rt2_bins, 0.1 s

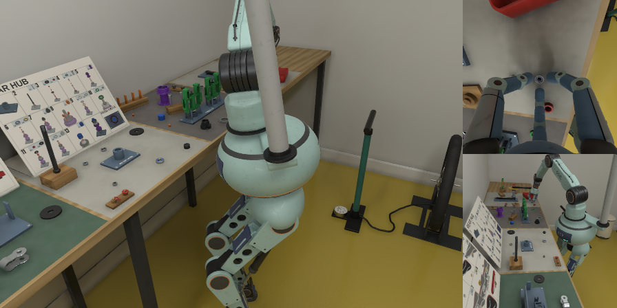R -179 -624 823, 8 -15 -99, -43 89 -17, 26, tips 0 -21 146, 18 10 146, -18 10 147. Base. Camera 54 1052 1428, -3 -86 -50, -100 6 -4

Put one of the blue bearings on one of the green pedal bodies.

0 128 128 127 128 128 128 209 128 128 128 128 128 128 128 128 128 128 128 128
